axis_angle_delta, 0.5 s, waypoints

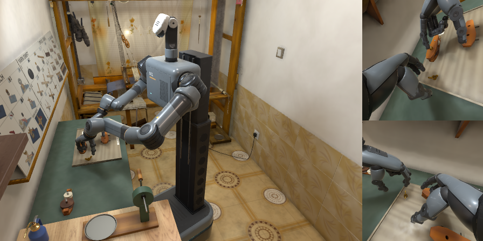R 413 -264 112, 15 47 -87, 92 -38 -5, 53, tips 17 -1 124, 28 94 125, 6 43 74, -13 40 67. L 488 -171 88, 0 1 -100, -43 90 1, 55, tips 17 -11 124, 27 -83 124, 6 -83 124, -13 -40 67. Base. Camera 770 1007 872, -55 -69 -47, -79 61 2

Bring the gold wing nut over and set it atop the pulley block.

right position: -10.4 -13.0 -3.0; rotation: 0.14 0.02 -0.99 7.3; gripper: 5.3; thumb: 0.0 0.0 0.0; index: 0.0 0.0 0.0; middle: 0.0 0.0 0.0; ring: 0.0 0.0 0.0
left position: 0.8 -2.7 -2.9; rotation: -0.67 -0.73 0.13 0.6; gripper: 5.5; thumb: 0.0 0.0 0.0; index: 0.0 0.1 0.0; middle: 0.0 0.0 0.0; ring: 0.0 0.0 0.0
